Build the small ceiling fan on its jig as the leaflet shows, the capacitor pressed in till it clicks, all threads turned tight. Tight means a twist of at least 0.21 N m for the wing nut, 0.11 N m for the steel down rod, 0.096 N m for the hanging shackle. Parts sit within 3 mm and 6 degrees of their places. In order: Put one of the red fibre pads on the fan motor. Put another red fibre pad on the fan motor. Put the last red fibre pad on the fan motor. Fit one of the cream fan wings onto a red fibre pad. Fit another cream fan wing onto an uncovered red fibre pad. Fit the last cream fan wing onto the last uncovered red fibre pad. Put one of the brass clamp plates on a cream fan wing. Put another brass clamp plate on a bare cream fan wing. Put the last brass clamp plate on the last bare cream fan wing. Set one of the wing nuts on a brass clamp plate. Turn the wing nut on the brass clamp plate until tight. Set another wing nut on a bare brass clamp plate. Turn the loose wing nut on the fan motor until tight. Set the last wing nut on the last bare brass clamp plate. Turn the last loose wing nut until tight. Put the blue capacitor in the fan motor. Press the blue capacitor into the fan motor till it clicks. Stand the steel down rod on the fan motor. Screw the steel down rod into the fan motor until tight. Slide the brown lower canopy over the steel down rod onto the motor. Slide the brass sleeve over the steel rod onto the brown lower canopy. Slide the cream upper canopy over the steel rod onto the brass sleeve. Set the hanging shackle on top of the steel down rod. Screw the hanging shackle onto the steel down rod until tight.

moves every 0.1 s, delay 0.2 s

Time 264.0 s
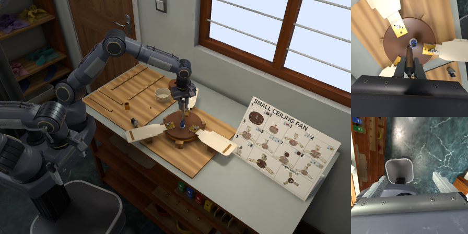C544 R413704401500600500460500408110e335645406 L508756529500600500401500490018e437664532

L499502501499517500500
hold
hold
hold
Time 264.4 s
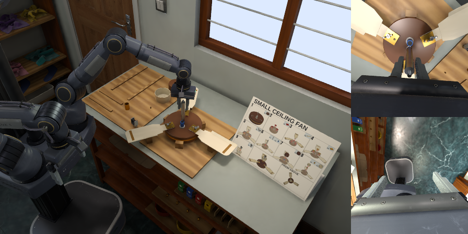C544 R413704401500600500460500408110e335645406 L508757530500600499403500523027e437665535

hold
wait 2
L499499500500476500500
L499499500500452500500e500499485
L499499499500441500500
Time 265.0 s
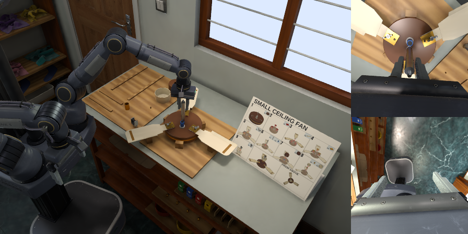C544 R413704401500600500460500408110e334645406 L508757530500600499401500511027e437665534

L499499500500441500500
L499499501500441500500
L499499500500441500500
L499500499500441501500
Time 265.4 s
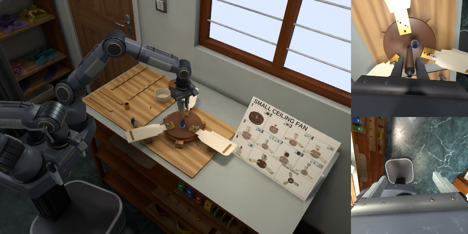C544 R413704401500600500460500408110e334645406 L508757530501600499434500424027e437664527

L498500500500441501500
L499499501500441500500e501504481
L499499500500440500500
L499499500500440500500
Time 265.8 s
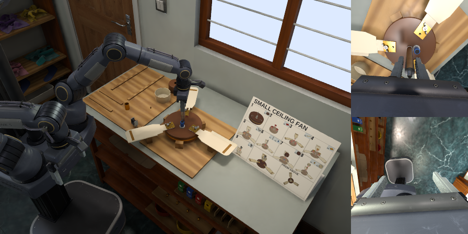C544 R413704401500600500460500408110e334645406 L508757530500600500514499401027e437665521

L499499500500440500500
L499499501500441500500
L499499500499442500500
L499499500499441500500e503508481
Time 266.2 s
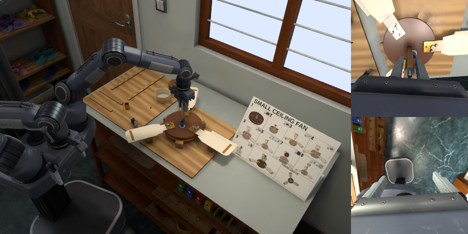C544 R413704401500600500460500408110e334645406 L508757529500600500578500438027e438667514

L498500500500441500500
L499500500500440500500
L499499500500440500500
L499499500500441500500
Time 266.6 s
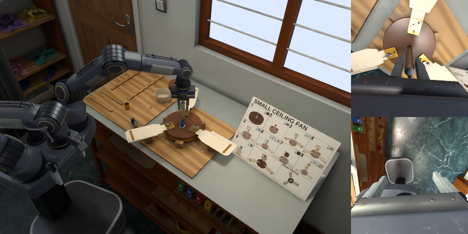C544 R413704401500600500460500408110e334645406 L508757529501600499596500528027e438670506

L499499500500444500473
L499500501500465500500
L499499501500486500500
hold
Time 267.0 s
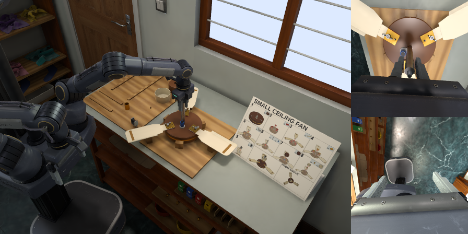C544 R413704401500600500460500408110e334645406 L508757529501600500560500580019e439673501

hold
hold
L499499500500504500500
L499499500500524500500e501499504
L499499500500546500500
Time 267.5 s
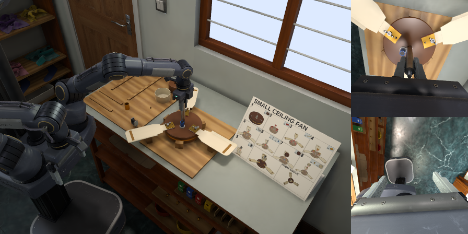C544 R413704401500600500460500408110e334645406 L508757529501600500561500579018e439673501

L499499500500558500500
L499499501500558500500
L499499501500559500500
L499499501500559500500e499494515
